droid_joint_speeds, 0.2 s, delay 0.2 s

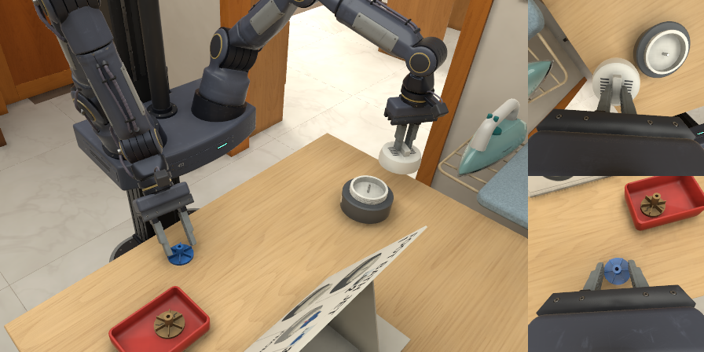R joints -8 27 -19 138 18 -29 156, 434 -256 872, 64 -9 -77, -14 -99 0, 44. L joints -14 47 -34 62 4 73 138, 596 284 971, 0 0 -100, -51 -86 0, 15. Torso joints 499. Base. Camera 1019 -581 1591, -56 54 -63, 68 74 3

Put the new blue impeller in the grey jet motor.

[0.03, -0.02, 0.01, 0.00, -0.03, 0.01, 0.01, 1.00, 0.00, 0.00, 0.00, 0.00, 0.00, 0.00, 0.00, 1.00, 0.000, 0.000, 0.000, 0.00]
